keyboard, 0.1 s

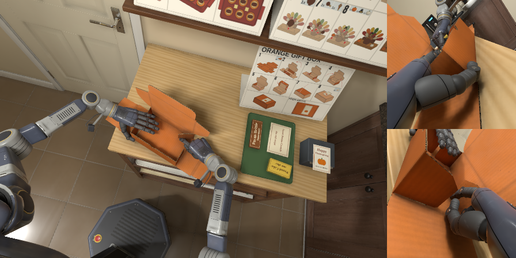R 83 971 272, -17 93 31, -60 -35 72, 0, tips 33 78 94, 30 110 121, 5 40 64, -10 38 58, -22 37 54. L -151 969 358, 46 89 -8, -83 46 31, 72, tips 76 -61 92, 26 -143 97, 4 -153 102, -17 -144 98, -41 -124 84. Base. Camera 1876, 9 93 35, 100 -9 0

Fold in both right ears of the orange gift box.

R> a1 w4 i1 e2 j1 index 0 1 0 L> x2
